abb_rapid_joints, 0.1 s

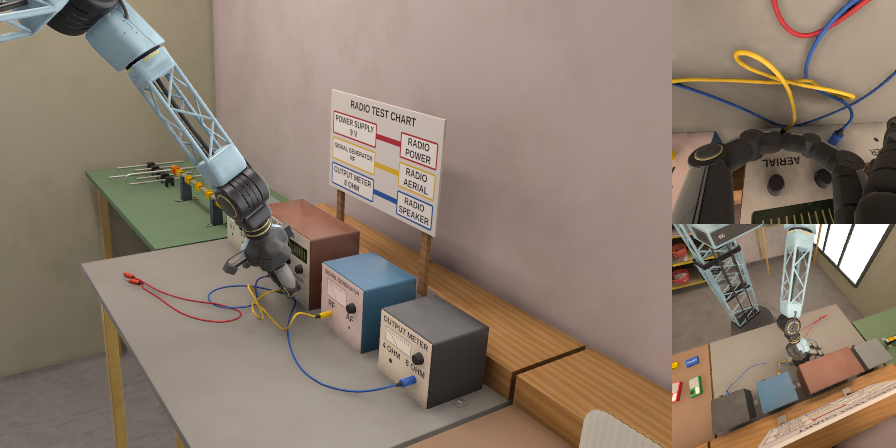R joints -8 77 -33 90 -62 -28 12, 838 -205 44, 44 -7 -89, 46 88 15, 0, tips 0 -13 157, 30 127 155, 0 6 158, -30 126 156. Torso joints 746. Camera -293 -934 680, 83 44 -34, 48 -88 3
MoveAbsJ [-7.9,77.3,-32.8,89.8,-61.8,-27.7,12.2], vmax, fine, tool0;
g_MoveTo 0.0;
Set_thumb [0.0,-12.8,156.5];
Set_index [30.3,126.7,155.0];
Set_middle [0.0,5.5,158.0];
Set_ring [-30.3,126.0,155.7];
Set_torso [745.8];

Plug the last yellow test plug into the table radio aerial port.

MoveAbsJ [-7.9,77.4,-32.8,89.7,-61.9,-27.6,12.3], vmax, fine, tool0;
g_MoveTo 10.9;
Set_thumb [0.0,-19.9,158.0];
Set_index [30.3,125.0,156.7];
Set_middle [0.0,17.8,160.1];
Set_ring [-30.3,125.1,156.6];
